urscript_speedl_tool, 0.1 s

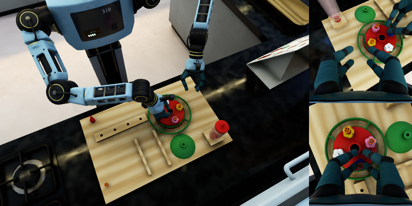R 53 796 365, 44 90 4, 8 0 -100, 8, tips 19 -12 131, 19 12 131, -19 13 131, -19 -14 131. L 179 752 470, -5 77 -63, -100 0 7, 32, tips 19 24 131, 19 -24 131, -19 -24 131, -19 24 131. Base. Camera 880, 1 89 46, 100 -1 0

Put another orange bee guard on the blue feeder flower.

speedl(in_tool([0.000, 0.000, 0.000, 0.00, 0.00, 0.00]), a=5) # right
rq_move(236) # right
set_thumb([0.000, 0.000, 0.000]) # right
set_index([0.000, 0.000, 0.000]) # right
set_middle([0.000, 0.000, 0.000]) # right
set_ring([0.000, 0.000, 0.000]) # right
speedl(in_tool([0.000, 0.000, 0.000, 0.00, 0.00, 0.00]), a=5) # left
rq_move(182) # left
set_thumb([0.000, 0.000, 0.000]) # left
set_index([0.000, 0.000, 0.000]) # left
set_middle([0.000, 0.000, 0.000]) # left
set_ring([0.000, 0.000, 0.000]) # left
set_base([0.000, 0.000, 0.00])
